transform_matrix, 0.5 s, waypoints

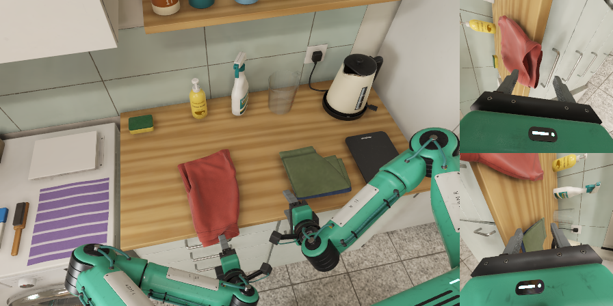R 481 -25 1014, 86 7 -50, 50 4 87, 60. L 412 179 903, 83 9 -55, -55 -7 -83, 75. Base. Camera 113 196 1871, 56 -8 -83, -17 -99 -2
right matrix: -0.082 0.497 0.864 0.481 0.997 0.037 0.073 -0.025 0.004 0.867 -0.499 1.014; gripper: 0.060
left matrix: 0.115 -0.547 0.829 0.412 -0.993 -0.065 0.095 0.179 0.002 -0.834 -0.551 0.903; gripper: 0.075
base: 0.000 0.000 0.000

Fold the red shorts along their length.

right matrix: -0.082 0.497 0.864 0.481 0.997 0.037 0.073 -0.024 0.004 0.867 -0.499 1.013
left matrix: 0.103 -0.484 0.869 0.428 -0.995 -0.053 0.088 0.184 0.004 -0.873 -0.487 0.888
